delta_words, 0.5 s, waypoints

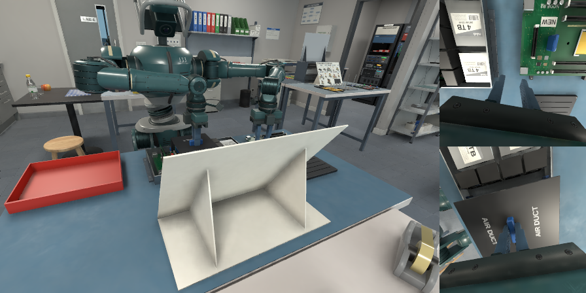R -72 335 710, 0 100 0, 42 0 -91, 11. L 189 339 768, 0 100 0, 98 0 22, 33. Base. Camera 419, 2 44 90, 100 -5 0

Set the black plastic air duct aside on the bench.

R left 9 up 68 near 11 cw 2 close 11 L left 15 up 2 near 2 cw 1 B500500500
